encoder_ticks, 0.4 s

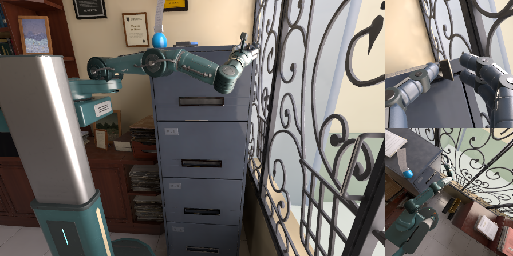R joints 81 24 76 35 121 89 -11, 138 -682 1420, 78 -42 47, -36 -91 -22, 20, tips 0 -17 122, 10 17 123, -10 17 123. Torso joints 927. Camera -601 -536 1357, 94 9 -33, 9 -100 -2
2970,2320,2916,2448,3420,3058,1922,20,0,-17,122,10,17,123,-10,17,123,927

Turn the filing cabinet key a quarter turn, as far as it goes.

2948,2326,2914,2459,3432,3052,1908,7,0,-10,122,10,9,123,-10,9,123,927
